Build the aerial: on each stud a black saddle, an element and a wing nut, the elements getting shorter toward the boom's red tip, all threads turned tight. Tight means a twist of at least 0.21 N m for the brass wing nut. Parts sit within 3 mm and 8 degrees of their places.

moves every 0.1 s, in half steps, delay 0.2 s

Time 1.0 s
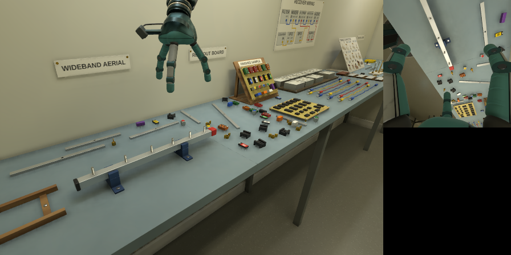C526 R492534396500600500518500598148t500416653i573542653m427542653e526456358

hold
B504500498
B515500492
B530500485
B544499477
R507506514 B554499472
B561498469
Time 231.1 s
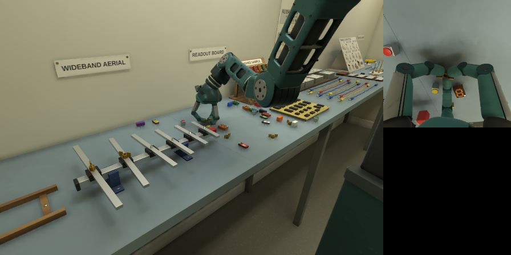C526 R516589445500600500600500498008t500485636i509505635m489506637e554536382

R500472500
hold
hold
R500500500
R498498499i497499499m508494494
R492492488500496500500i497499499m508494494
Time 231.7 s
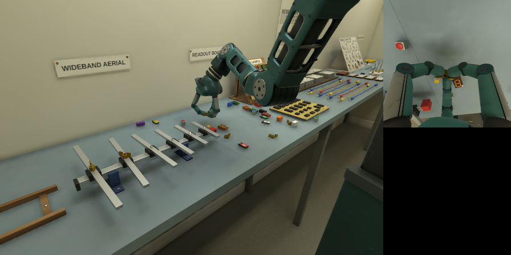C526 R516582445500600500600500498008t500485636i509505635m489506637e554536382

R485486475500492500500t500504497m508494493
R474476457500486500500i497499498m508494493
R465468442500482500500i497499498m508494493
R458462428500476500500i497499498m508494493
R453460421498474499500i497499499m508493494
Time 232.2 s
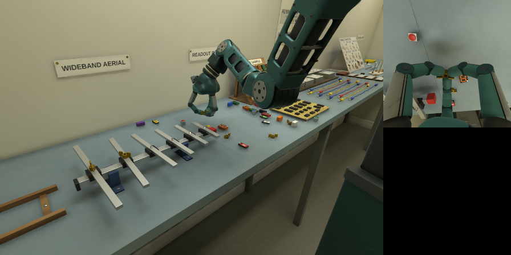C526 R512578438500600500600500505008t500486635i509505635m489506637e553537380

R451464416497472501500i497499499m508493494
R448472412497472501500i497499499m508493494
R447482409500472500500i497499498m508493493
R446490411500472500500i497499498m508493493
R446494411497470501500i497499498m508493493
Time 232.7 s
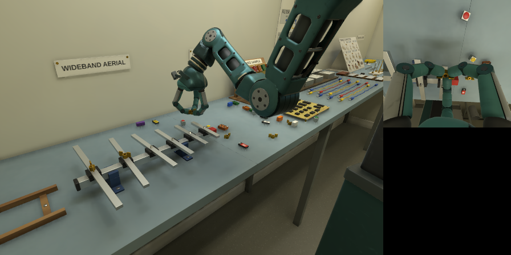C526 R500569417500600500596500528008t500486635i509505636m489506637e550539373

R445498409497470501500i497500499m508493493
R445498409499470497500i497500499m508493493
R445500410498470495500i497500499m508493493
R445500410496470494500i497500499m508493493
R448502412495472496500i497500499m508493493
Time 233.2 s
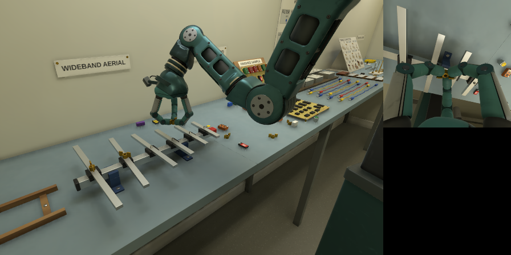C526 R486568394502600501585498553008t500486635i509505636m489506637e546539366

R457512427497478497500i497500499m508493493
R467524447499484497500i497500499m508493493
R483528470498490499500i497500499m508493493
R494522489i497500499m508493493
R501514498i497500499m508493493
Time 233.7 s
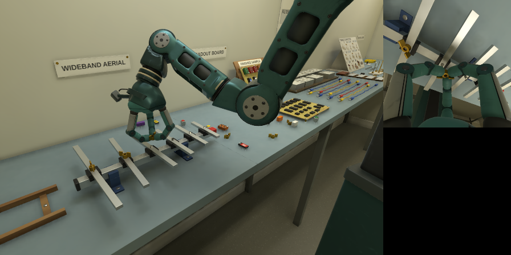C526 R475571376506600500573496568008t500486635i509505636m489506637e539538362

Ri497500499m508493493
Ri497500498m508493492
Ri497500498m508492492
Ri497500499m508492492
R497500501501500498500i498500499m508492492
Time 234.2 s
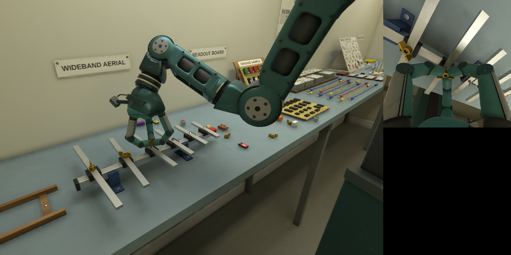C526 R474574374506600499572497570008t500486635i509505636m489506637e540538361

R497500501503500499500i498501499m508492492
R498504499t500503498i497500499m508492492
R501510498i497500499m508492492
R500510500i497500499m508492492
R500504500500504500500i497501499m508492492
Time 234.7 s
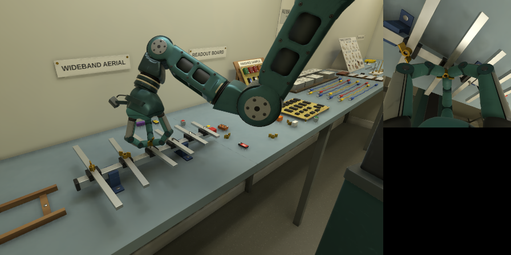C526 R474574374506600500572495570008t500486635i509505635m489506637e539538361

R502500501500532500500i497501499m508492492
R502502501500564500500i497501499m508492492
R502502501500580500500i497501499m508492493
R503500499500578500500i497501499m508492493
R500500500500550500500i497501499m508492493
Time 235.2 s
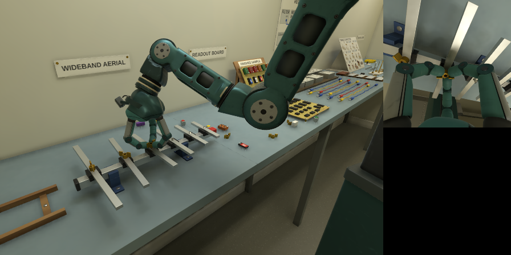C526 R474576374506600498589495546009t500486635i509505636m489507636e542539360

Rt500503499i498501500m508493494
Ri497501499m508492493
R500500500502500501500i497501499m508492493
Rt500502499i499502500m506494495
Ri499502500m506494495
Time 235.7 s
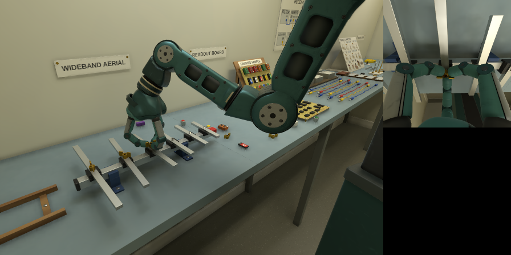C526 R474576374506600496598495518009t500486635i509505636m489507636e546540357

Ri499501500m505495496
Rt500501500i499500500m502498499
Rt500499500i500500499m499500500
R500502500t500498500i501501500
Rt500498500i502501500m499501500
Rt500497500i503502500m498501499
Rt500494500i507504500m494503499
Rt500488500i511506500m490506499
Rt500491501i509505501m492505500
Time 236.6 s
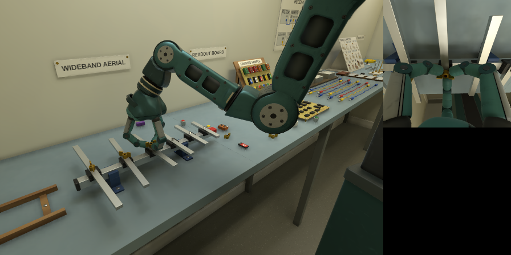C526 R474576374505600497598495518015t500482636i512507636m486508636e546541357

Rt500497501
hold
Rt500501500
R496498498
R477492494504500506500
R462488487506500511500
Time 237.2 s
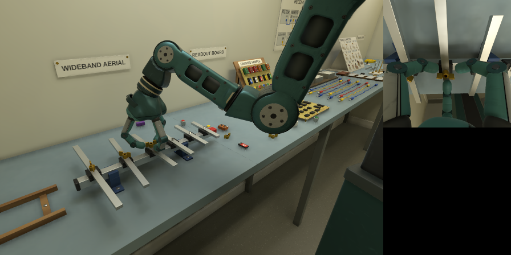C526 R474576374506600497598495518035t500474637i522513636m477513636e546541357

R483490483505500509500
R520496485503500503500
R542500484
R545500488
R527500508
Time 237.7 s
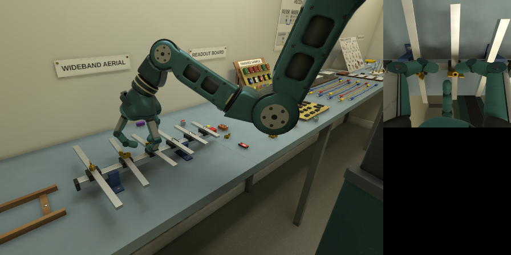C526 R471574371500600500598500518035t500474636i522513636m477513636e547541356

R505500531i500500499
R490500546
R488502545
R479502521
R471500491
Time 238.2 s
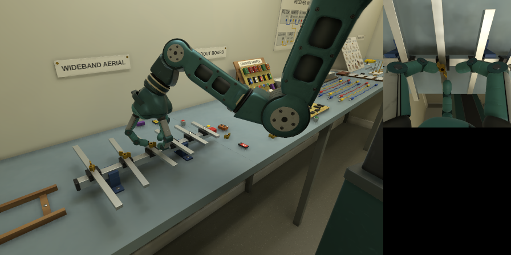C526 R476574375500600500598500518036t500473637i523513636m477513636e550541356

R465498471
R468498465
R492500470
R523500480
R542500484
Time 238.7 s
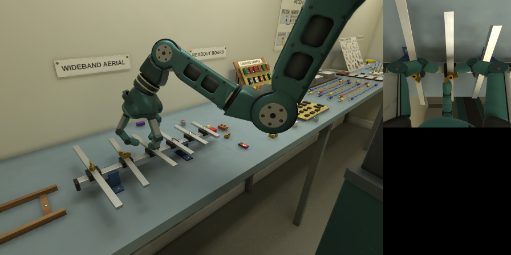C526 R470574374500600500598500518037t500473637i523513636m476514637e545540357

R547500489
R532500508i499500501
R508500530
R490500546i499500500
R485502546
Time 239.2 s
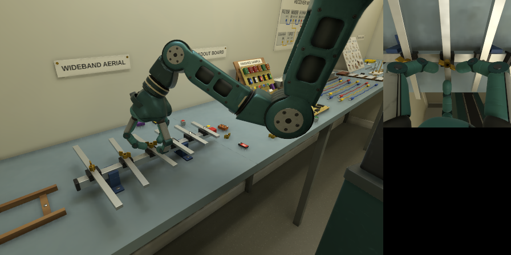C526 R477574371500600500598500518037t500474637i523513636m477513636e552542354

R478502523
R471500491
R465498471
R468498465
R492500470
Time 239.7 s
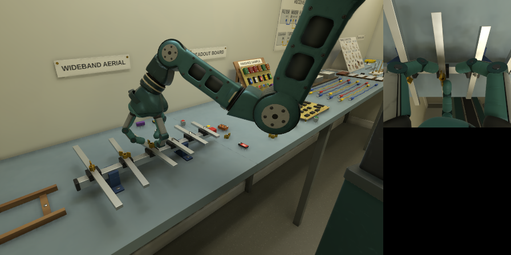C526 R473574377501600500598500518036t500473637i523513636m477513636e547541357

R523500480
R544500485
R546500491
R532502508
R508500530
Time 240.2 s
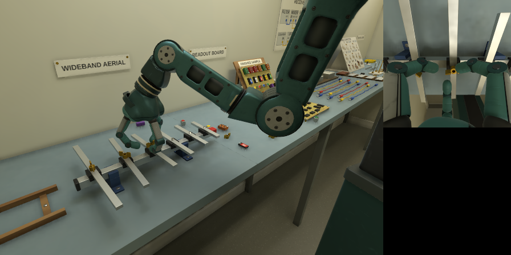C526 R473574371500600500598500518036t500473637i523513636m477513636e549541355

R491500544
R483500545
R477502522
R471500491
R467498471
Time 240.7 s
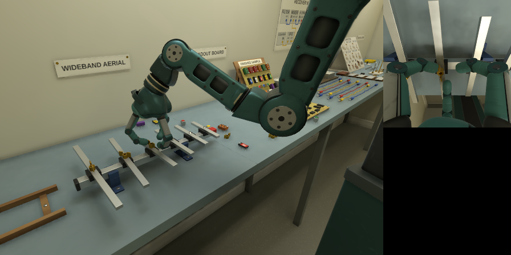C526 R475574377500600500598500518037t500473637i523513636m477513636e549541357

R468498465
R492500470
R523502480
R544500485
R546500491
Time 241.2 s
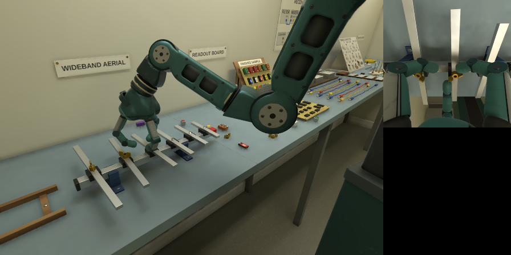C526 R469574372500600500598500518036t500473637i523513636m477514636e545540356

R530500507
R506500529
R491500544
R485502546
R478500523
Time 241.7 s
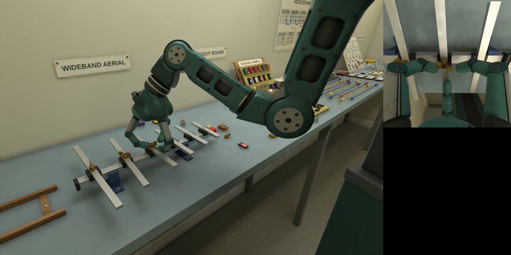C526 R477574371500600500598500518036t500474637i523513636m477513636e551542355

R471500491
R467500471
R468498465
R491498472
R523500480
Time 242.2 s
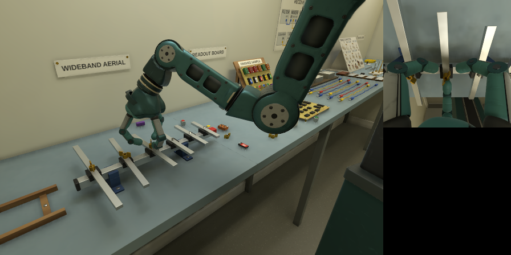C526 R471575375500600500598500518037t500473637i523513636m477514636e546541357

R544502485
R547500489
R530500507
R506500529
R490500546
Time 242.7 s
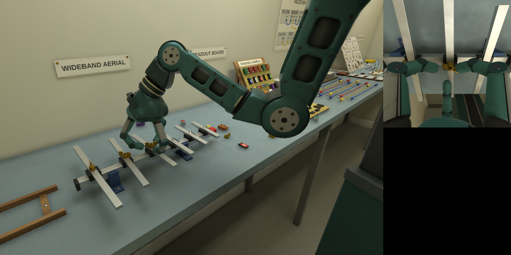C526 R476574370500600500598500518037t500473637i523514637m477513636e551542354

R488502550
R493502534
R500500515
hold
hold
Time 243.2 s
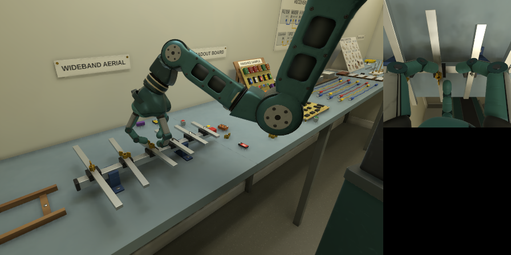C526 R475575379500600500598500518036t500473637i523513636m477513636e549541357

hold
hold
hold
R500500500
R500500500
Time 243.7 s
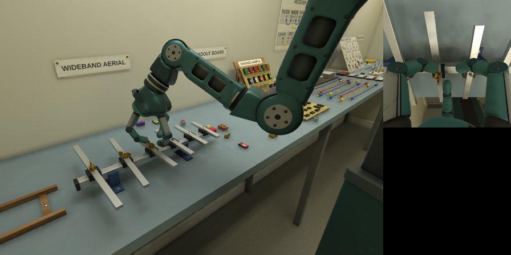C526 R475575379500600500598500518036t500473637i523513636m477513636e549541357

hold
hold
R484500486
R470500475
R462500467
